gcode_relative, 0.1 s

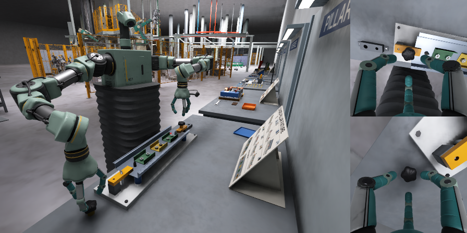R 471 -524 72, 0 0 -100, 89 45 0, 60, tips 0 -38 147, 33 19 147, -33 19 147. L 377 108 181, 0 0 -100, 77 -64 0, 60, tips 0 37 146, 33 -19 146, -34 -19 146. Base. Camera 951 -680 492, -59 74 -33, 78 62 1

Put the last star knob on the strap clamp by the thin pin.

T1 G91 G1 X-0.1 Y0.9 Z-2.0 A0.0 B0.0 C7.4 S53.8
T1 M100 (thumb) 0.0 -2.5 1.0
T1 M100 (index) 4.7 2.8 2.0
T1 M100 (middle) -3.6 1.7 1.0
T2 G91 G1 X0.0 Y0.0 Z0.0 A0.0 B0.0 C0.0 S59.7
